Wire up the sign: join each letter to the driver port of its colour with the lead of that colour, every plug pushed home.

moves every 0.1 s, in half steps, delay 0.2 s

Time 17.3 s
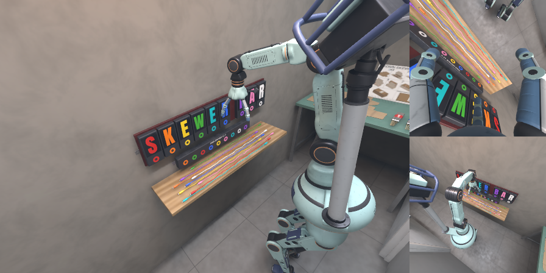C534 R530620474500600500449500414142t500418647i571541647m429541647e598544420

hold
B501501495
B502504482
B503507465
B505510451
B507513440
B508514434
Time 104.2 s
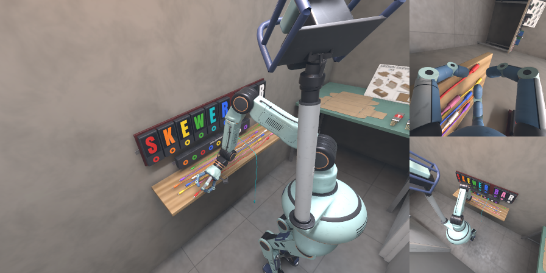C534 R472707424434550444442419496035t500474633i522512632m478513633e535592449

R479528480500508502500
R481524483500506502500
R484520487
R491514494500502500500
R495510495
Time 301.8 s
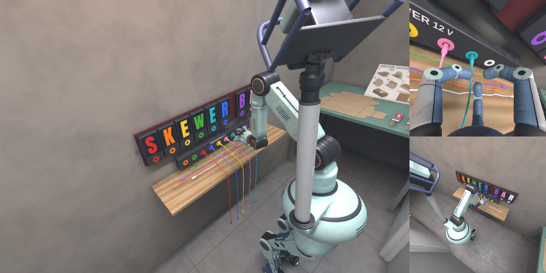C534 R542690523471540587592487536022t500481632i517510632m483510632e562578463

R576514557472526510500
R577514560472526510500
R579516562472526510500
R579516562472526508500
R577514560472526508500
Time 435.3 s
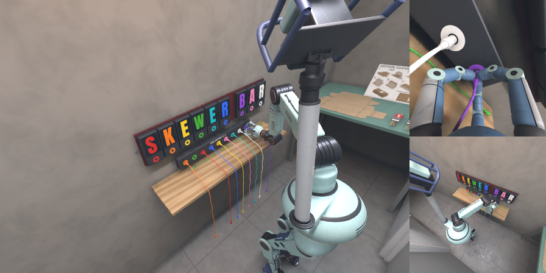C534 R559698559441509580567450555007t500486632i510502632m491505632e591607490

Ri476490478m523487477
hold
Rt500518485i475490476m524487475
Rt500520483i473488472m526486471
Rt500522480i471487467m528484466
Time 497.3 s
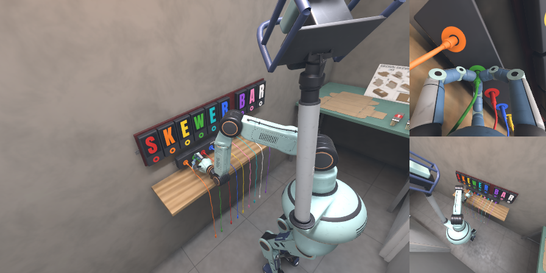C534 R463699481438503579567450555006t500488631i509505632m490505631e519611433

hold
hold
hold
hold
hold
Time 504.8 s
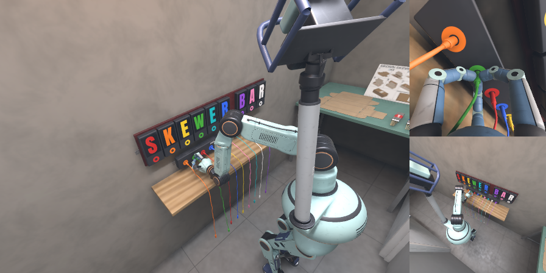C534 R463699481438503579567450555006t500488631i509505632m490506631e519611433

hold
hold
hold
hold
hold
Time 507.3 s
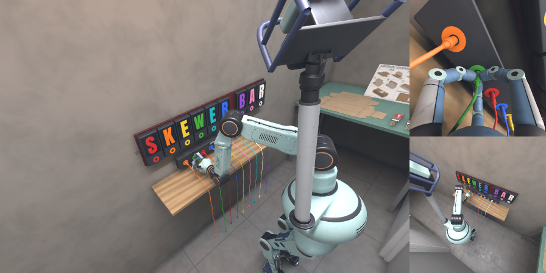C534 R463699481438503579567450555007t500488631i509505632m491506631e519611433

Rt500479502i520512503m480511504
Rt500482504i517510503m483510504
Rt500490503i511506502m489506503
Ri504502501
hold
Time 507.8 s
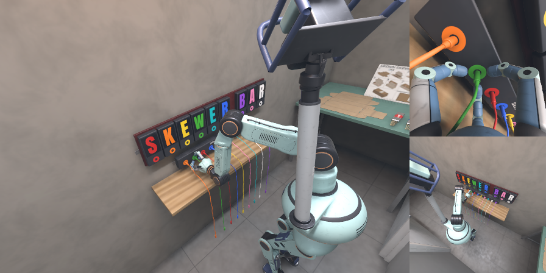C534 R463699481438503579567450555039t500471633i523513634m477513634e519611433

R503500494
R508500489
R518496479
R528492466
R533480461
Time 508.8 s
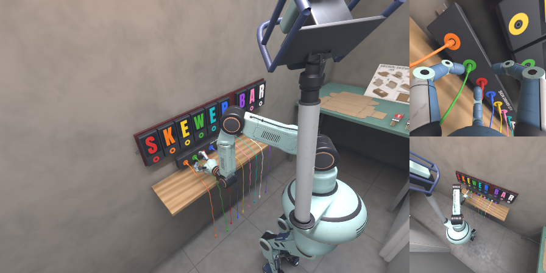C534 R472690470438503579567450555053t500465636i530517636m470517636e520601426

R525440472
R518458479
R510478488
R503492496
R500498500
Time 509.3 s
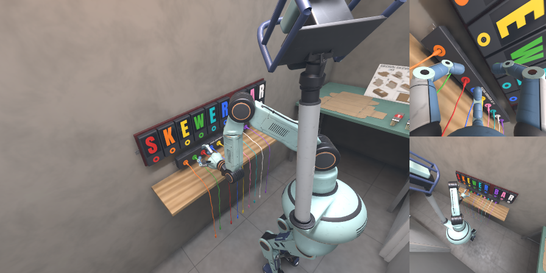C534 R479674462438503579567450555053t500465636i530517636m470517636e527584419

hold
hold
hold
hold
hold
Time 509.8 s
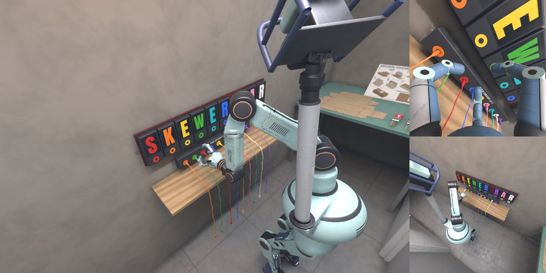C534 R479672461438503579567450555053t500465636i530517636m470517636e528583419

B498501500
B491506500
B481514500
B475519500
B477517500
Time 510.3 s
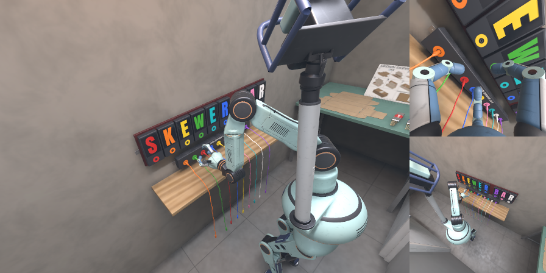C534 R479672460438503579567450555053t500465636i530517636m470517636e528583417

B487509500
hold
hold
hold
hold
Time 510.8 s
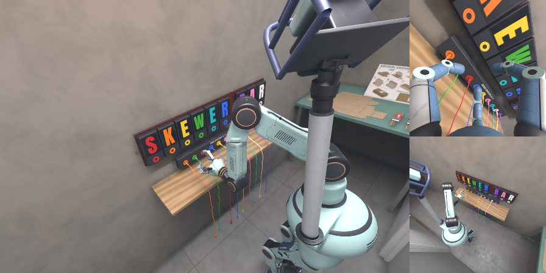C534 R480672447438503579567450554053t500465636i530517636m470517636e528583405

hold
hold
hold
hold
hold
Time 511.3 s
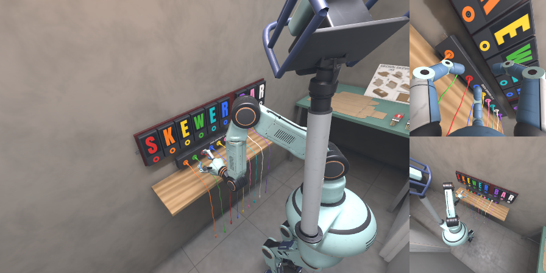C534 R480672449438503579567450555053t500465636i530517636m470517636e528583406

hold
hold
hold
hold
hold
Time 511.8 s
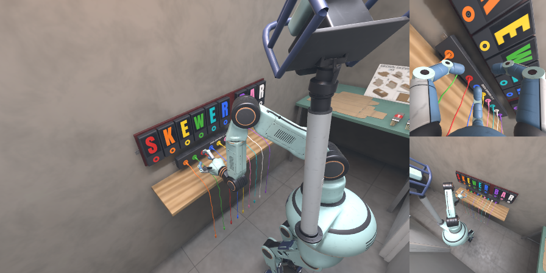C534 R480672449438503579567450555053t500465636i530517636m470517636e528583406

hold
hold
hold
hold
hold
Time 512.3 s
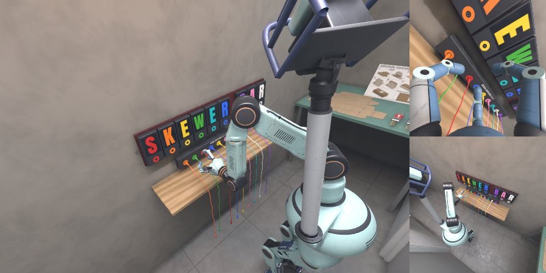C534 R480672449438503579567450555053t500465636i530517636m470517636e528583406

hold
hold
R500502498
R501508494503498494500
R502514488504496488500
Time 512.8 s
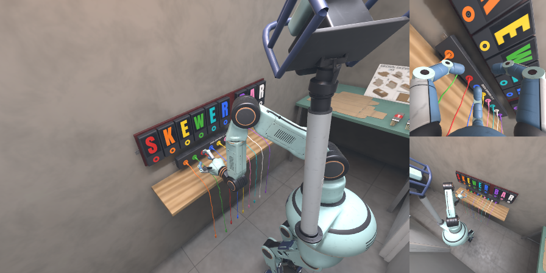C534 R480672449438503579567450555053t500465636i530517636m470517636e528583406

R504526478507492481500
R505538470510490475500
R506546464513488472500
R506548463515486468500
R506546463515486470500
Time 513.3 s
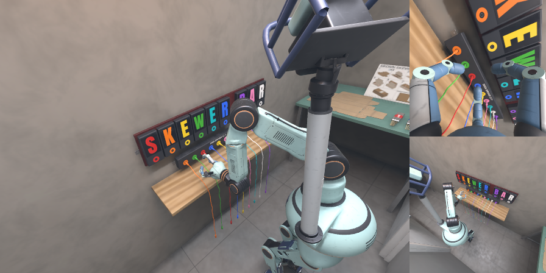C534 R481676445436507576559441555053t500465636i530517636m470517636e526586404

R506548463515486470500
R506550463515484470500
R506550463515484470500
R507548461517484472500
R505550460517482472500
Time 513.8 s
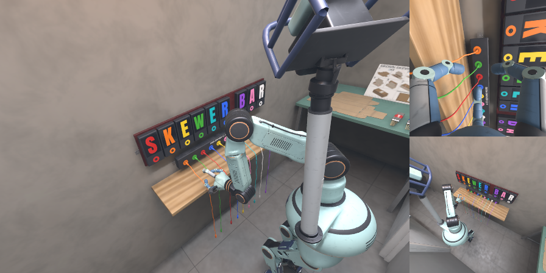C534 R482691433429516568529418550053t500465636i530517636m470517636e521594400

R505552460517482472500
R506550463517482472500
R508550467519482473500
R507552473517484472500
R506552477517486472500
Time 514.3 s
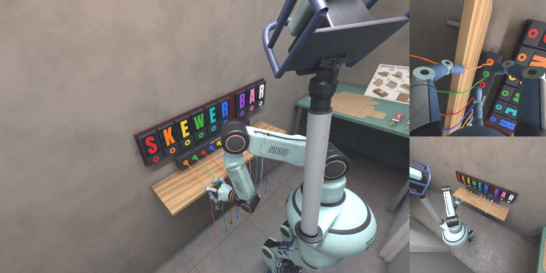C534 R484706422424526560498407537053t500465636i530517636m470517636e516604395

R507552481517486470500
R509552485517486470500
R509552485517486470500
R507552485515486470500
R507554485515484470500
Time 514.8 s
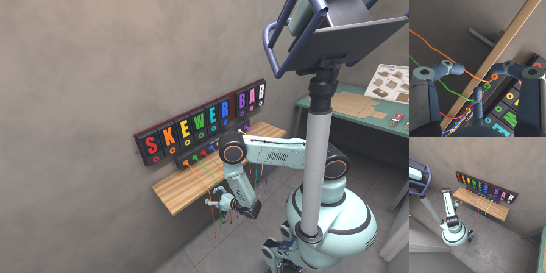C534 R486720416424536554469407518053t500465636i530517636m470517636e513613391

R507554485517482472500
R507554485517482472500
R507554485517482472500
R507554485517482472500
R509556483515482472500
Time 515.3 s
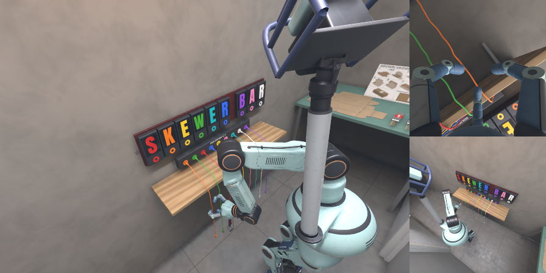C534 R488736412428548550443418497053t500465636i530517636m470517636e512621390

R507554483514480474500
R507556483514478474500
R509556485516478474500
R509556485516478474500
R507556485514478474500
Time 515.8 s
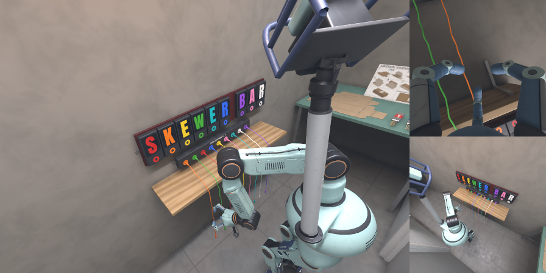C534 R490751407432558545427437473053t500465636i530517636m470517636e511631388

R506556491516478474500
R502554500518480477500
R498554510518482477500
R497556516518482475500
R497554520521482473500
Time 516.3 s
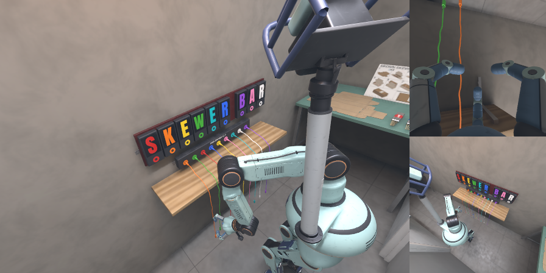C534 R492767404438566542423461449053t500465636i530517636m470517636e511641387

R497554520519484473500
R497554520517482472500
R496556522516480474500
R496558524516480474500
R496560522515480472500
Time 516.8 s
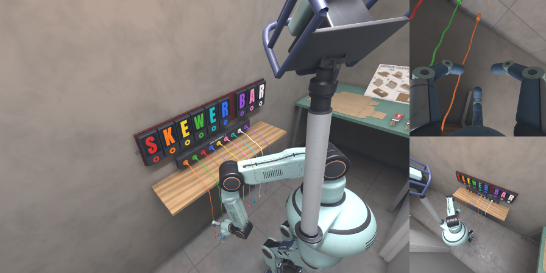C534 R491783410448573545428491432053t500465636i530517636m470517636e512651391

R496560524515478472500
R496560524513478474500
R496560524510478475500
R497554520508478479500
R497542516507484483500
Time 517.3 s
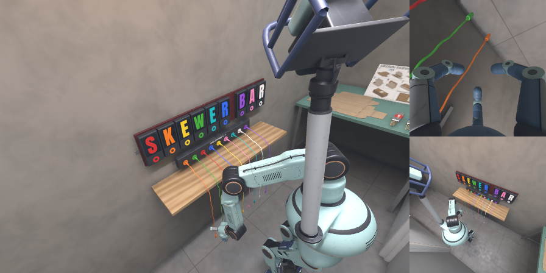C534 R490800416458578547444518419053t500465636i530517636m470517636e515664396

R498528510504490488500
R499512504501494496500
hold
R500500500500500500500
hold
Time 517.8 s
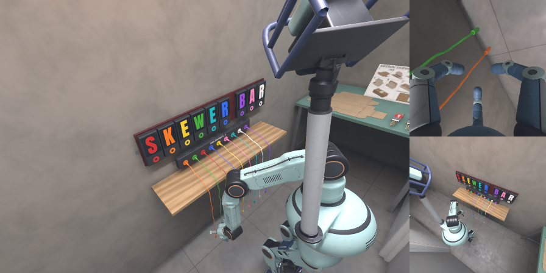C534 R490809420463581545458529414053t500465636i530517636m470517636e518672399

hold
hold
hold
hold
hold
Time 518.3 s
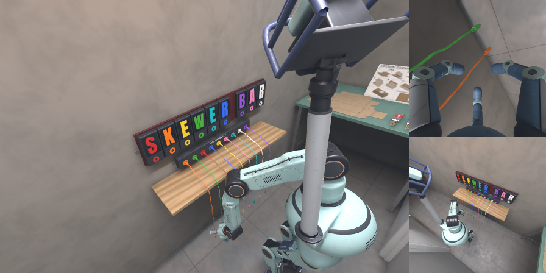C534 R490809420463581545458529414053t500465636i530517636m470517636e518672399

R502508498e502508500
R503524496e504524499
R503540494e506540501
R502550498e508550503
R500548502500500500500e507550505
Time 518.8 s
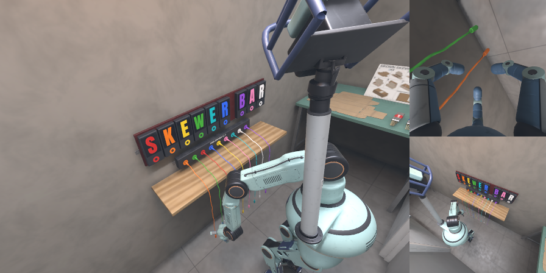C534 R490812419463581545458529414053t500465636i530517636m470517636e519674399

R495544503e505544505
R495542503e504542503
R497536504e501538504
R497522504e497522506
hold
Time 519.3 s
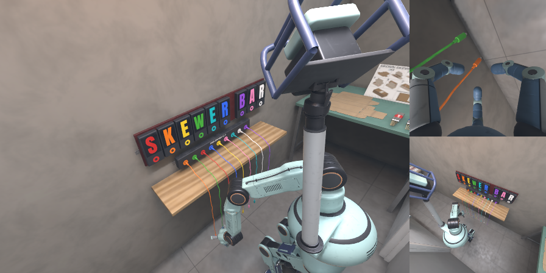C534 R490825419463581545458529414053t500465636i530517636m470517636e521688399

hold
hold
hold
hold
R495502507t500507497i496498497m504498497
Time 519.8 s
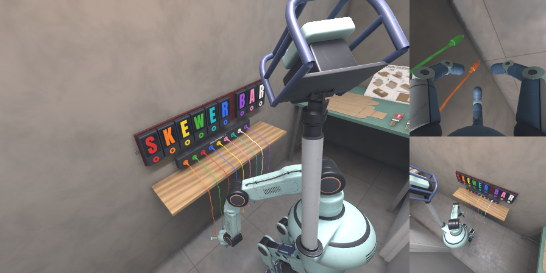C534 R490828420463581545458529414053t500465636i530517636m470517636e520690400

R485506516
R476512524502500500500t500505498i496498498
R471516530t500500499i497498499m503498499
R478520525i496498500m504498500
R485524516t500499500
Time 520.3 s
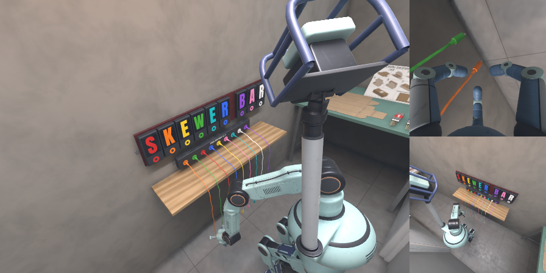C534 R487829423463581546458530414043t500472633i527515633m474515633e521692402

R490524509i496498498m504498498
R495524505t500509496i487493493m513493493
R500520502t500504499i496498498m503498498
R500514502t500507498i493496497m507496497
Rt500498502i507503504m493504504
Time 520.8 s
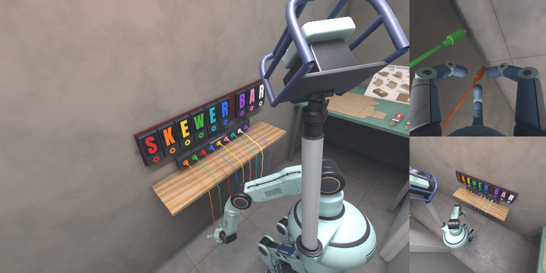C534 R483836427463581546458530414032t500473632i519511631m481511630e525700403

hold
hold
hold
R502498498t500507500i496498500m504498500
hold
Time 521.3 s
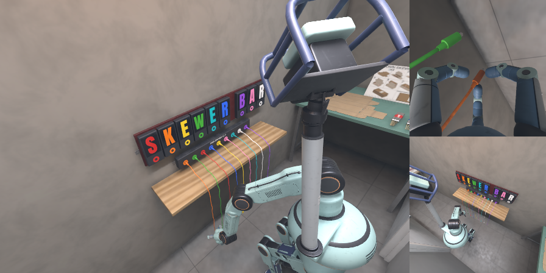C534 R483837427463581546458530414034t500475632i522512632m479513632e527702403

R502498498i495498500m504497500
Rt500503500i495498500m504497500
Rt500502500i496498500m504497500
Rt500503500i496497500m504498500
Rt500503500i496497500m504498500
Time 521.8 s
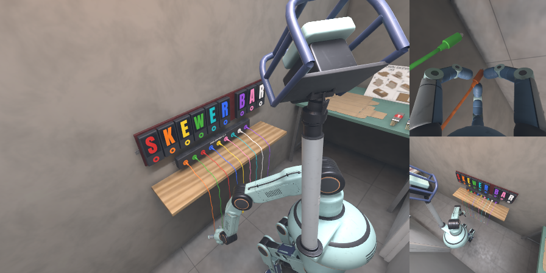C534 R483837427463581546458530414024t500481632i518510633m482510632e526701403

Rt500504500i496497500m504498500
Rt500504500i495498500m504498500
R500498500t500504500i495498500m504497500
R500494500t500499500i499500500m501499500
R500492500t500506495i491494492m510494492
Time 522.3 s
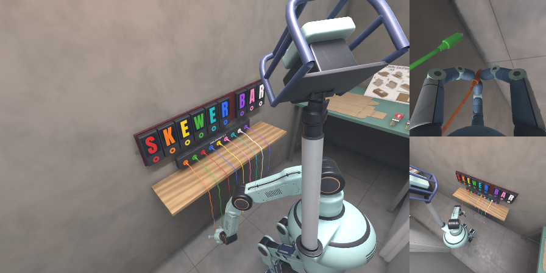C534 R483837427463581546458530414011t500486633i511506633m488507633e526701403

R500490500t500514489i483490483m519489482
R500486500t500519485i478487477m523486476
R500490500i479488479m522486478
hold
hold
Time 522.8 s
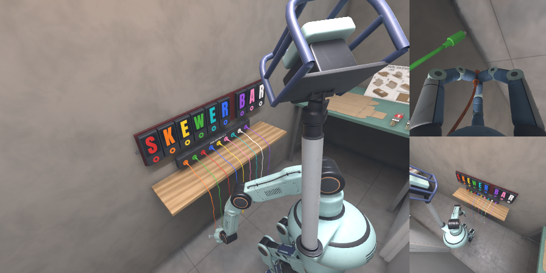C534 R483835427463581546458530414007t500487632i508504631m490507632e525698403

hold
hold
hold
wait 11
Ri480487480m522485477
hold
